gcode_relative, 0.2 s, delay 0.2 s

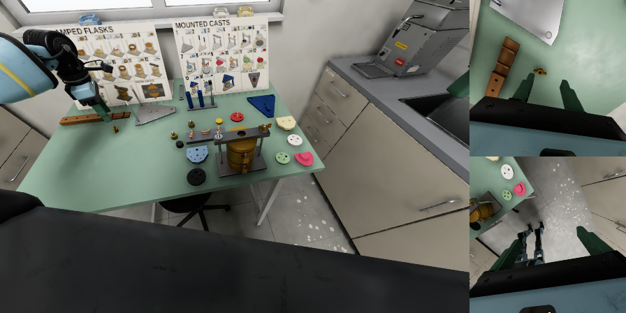R 395 -308 1234, 0 0 -100, 0 -100 0, 110. L 556 532 974, -1 0 -100, -78 -62 1, 52. Base. Head 8 54. Camera 169 10 1340, 58 8 -81, 14 -99 0

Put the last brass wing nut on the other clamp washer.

T2 G91 G1 X0.6 Y2.3 Z-14.3
